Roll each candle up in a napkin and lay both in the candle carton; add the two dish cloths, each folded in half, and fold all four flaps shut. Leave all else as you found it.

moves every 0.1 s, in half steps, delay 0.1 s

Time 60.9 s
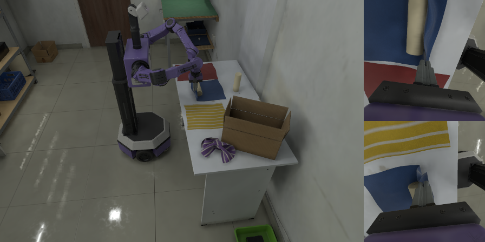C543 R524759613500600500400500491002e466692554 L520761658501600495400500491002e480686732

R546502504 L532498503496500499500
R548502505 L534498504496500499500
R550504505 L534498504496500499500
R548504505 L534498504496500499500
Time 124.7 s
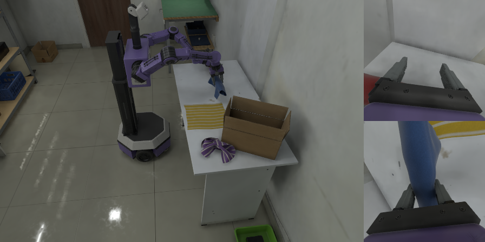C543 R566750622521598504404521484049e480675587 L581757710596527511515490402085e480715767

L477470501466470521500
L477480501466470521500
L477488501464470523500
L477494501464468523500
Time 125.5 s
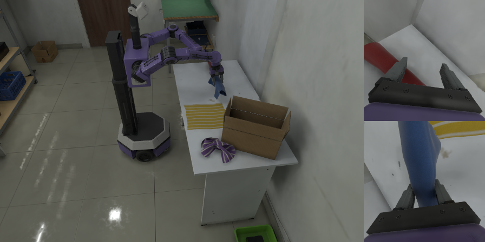C543 R566750622521598504404521484049e480675587 L575751711580555525550463422085e480710764

L478502499465470521500
L478502499465470521500
L480502499465470521500
L480502499466470521500
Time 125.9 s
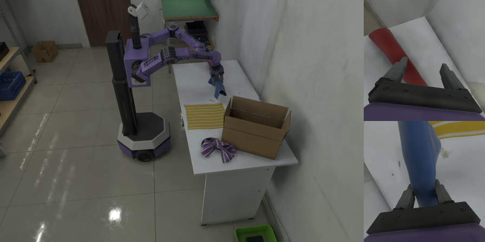C543 R566750622521598504404521484049e480675587 L571752711569568525566456439085e481710762

L480504498466470521500
L480508496466470521500
L480510496465470521500
L480512496465470521500
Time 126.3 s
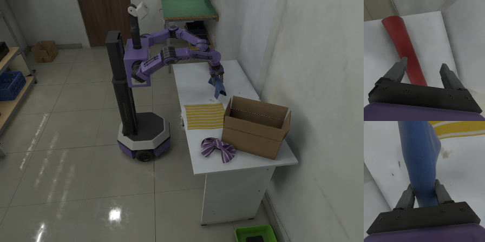C543 R566750622521598504404521484049e480675587 L568752711556580522579455459085e482710762

L482514496465470521500
L482516496466470523500
L482518496466470523500
L483520494466470521500
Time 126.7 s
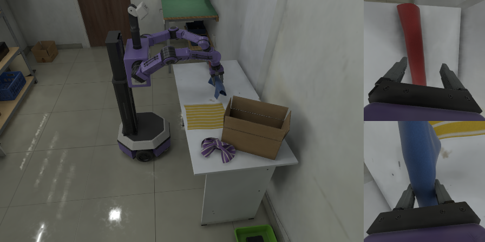C543 R566750622521598504404521484049e480675587 L565755710544589514589459481085e482713761

L485522495467472519500
L489516495474478515500
hold
hold
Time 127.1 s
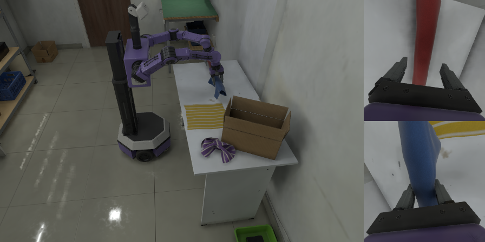C543 R566750622521598504404521484049e480675587 L563758709532595503595468502085e482716762

hold
hold
L504518501500500500495
L506538501
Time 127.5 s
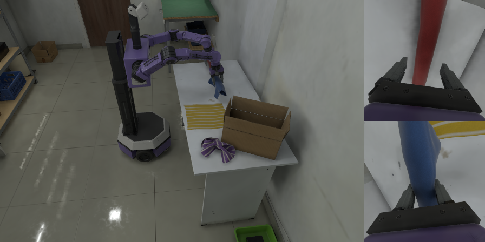C543 R566750622521598504404521484049e480675587 L563758709531595501595469505085e482717762

L510552500
L510554500
L512548501
L510544502
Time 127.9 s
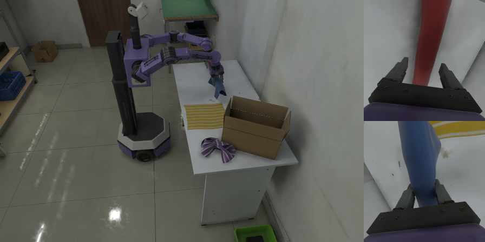C543 R566750622521598504404521484049e480675587 L564765709530595501595470505080e483720761

L510536502
L510532502
hold
hold
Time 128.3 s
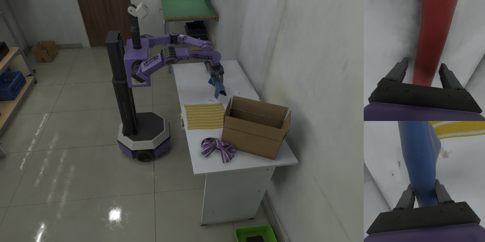C543 R566750622521598504404521484049e480675587 L566771709530595501595470505080e483723760

hold
hold
L500500500500500500460
L500500500500500500460
L500500500500500500460
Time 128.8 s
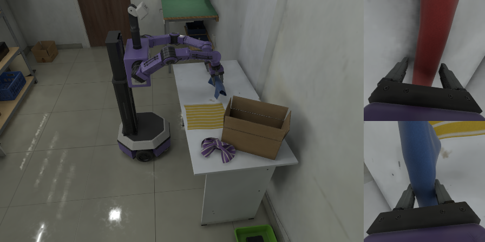C543 R566750622521598504404521484049e480675587 L566772709531595501595469505079e483724760

L498500500500500500460
L498500500500500500490
L498500500500500500490
L498500500500500500490
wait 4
L500490500
L500480500
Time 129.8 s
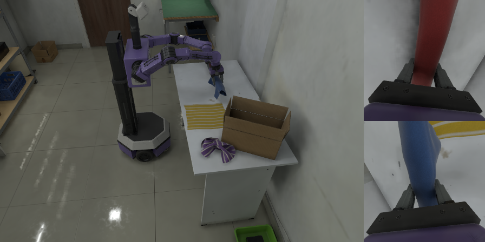C543 R566750622521598504404521484049e480675587 L566772709531595501595469505050e483724760

L500466500
L498456502
L489446502
L479438503
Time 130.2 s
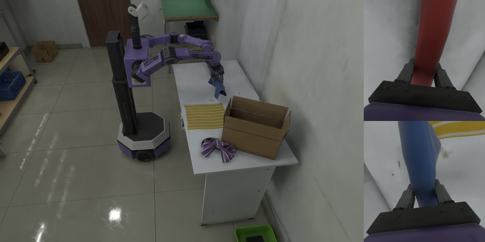C543 R566750622521598504404521484049e480675587 L566769709530595501595470505050e483722760

L467428503
L460426505
L467442503
hold
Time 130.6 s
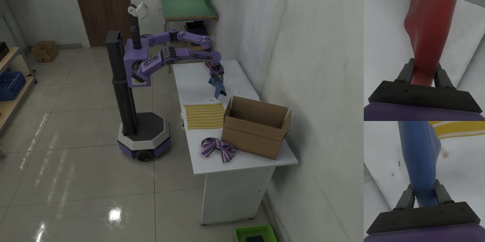C543 R566750622521598504404521484049e480675587 L562759709531595501595469505050e482717763

L492486500
hold
hold
hold
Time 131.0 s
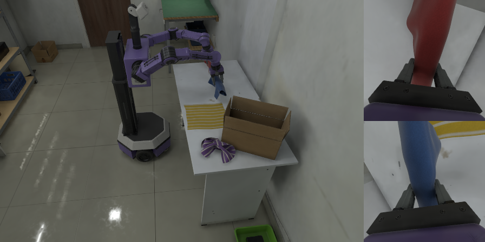C543 R566750622521598504404521484049e480675587 L560755710530595501595470505050e481715764

hold
hold
L498496500
hold
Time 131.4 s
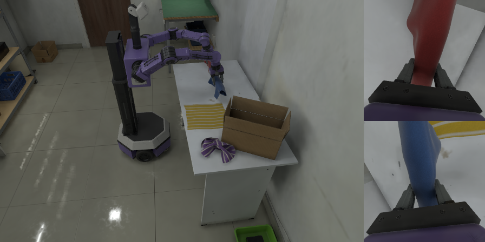C543 R566750622521598504404521484049e480675587 L560755710530595501595469505050e481715764

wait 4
L498496502
R498490500e500492500 L498490502e500498500
R498480500e500484500 L498480502e500490500
R498468502e500470500 L498468500e500476500
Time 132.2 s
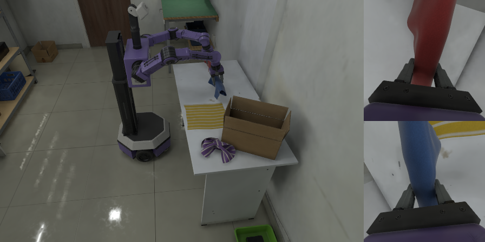C543 R566750622521598504404521484049e480675587 L560755710530595501595469505050e481715764

R498456502e502458500 L498456500e500460500
R500444500e500448502 L498444500e500446500
R500432500e500442502 L498434500e500438498
R498430500e498440502 L498432500e500438498
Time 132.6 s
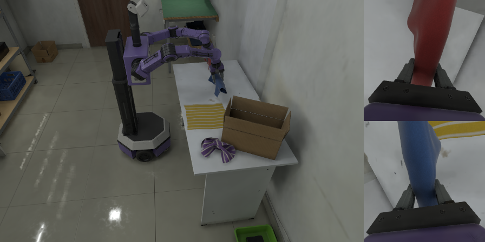C543 R566744622521598504404521484049e480670587 L560749710530595501595469505050e481710764

R498430500e498440502 L498432500e500438498
R498438500e500442500 L498438500e500442500
R498438500e500442500 L500436500e500440500
R498442500e500442500 L500440500e500442500
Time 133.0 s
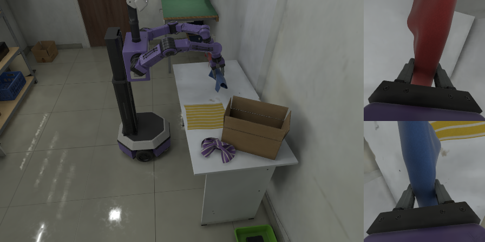C543 R566734622521598504404521484049e479660588 L560739710531595501595469505050e481700764

R498440500e500442500 L500440500e500442500
R498442500e500442500 L498442500e500444500
R500438502e500442500 L498440500e500442500
R500440502e502442500 L498442500e500442500
